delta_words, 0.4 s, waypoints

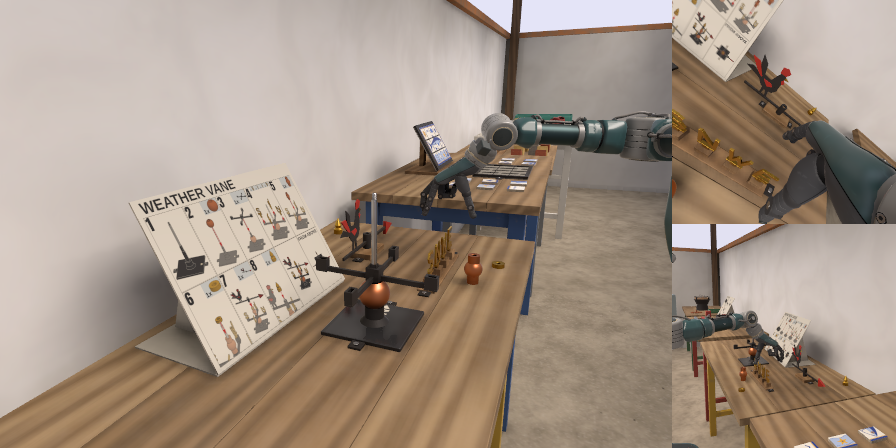R 269 301 1125, 0 100 -1, -91 0 41, 96, tips 15 -12 123, 23 103 125, 6 106 125, -10 40 66, -22 40 59. Base. Camera 429, -1 28 96, 100 2 0

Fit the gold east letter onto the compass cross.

R right 8 up 1 away 2 tipaway 0 close 15t500512501i500490500m500488500r500500500l500500499
